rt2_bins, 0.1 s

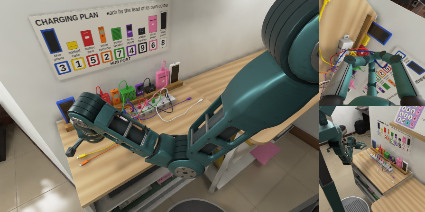R 495 262 157, 88 1 -48, 48 1 88, 2, tips 0 -2 147, 11 6 151, -11 6 151. Base. Camera 10 283 592, 61 -42 -67, -55 -83 1

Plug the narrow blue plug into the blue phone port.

0 133 130 130 128 131 128 237 128 128 128 128 128 128 128 128 128 128 128 128
